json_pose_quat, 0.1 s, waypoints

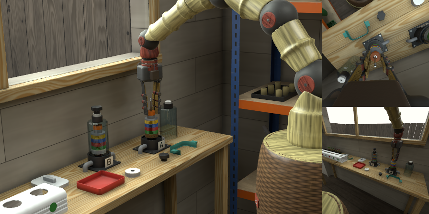R 543 -517 166, 0 0 -100, 85 52 0, 32. Base. Camera 465 1496 695, 2 -97 -25, -100 -1 -2
{"arm": {"position": [0.543, -0.517, 0.166], "rotation": [0.001, 0.489, 0.872, -0.001], "gripper": 0.032}, "base": [0.000, 0.000, 0.000]}

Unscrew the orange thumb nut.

{"arm": {"rotation": [0.004, 0.489, 0.872, -0.001], "gripper": 0.042}}
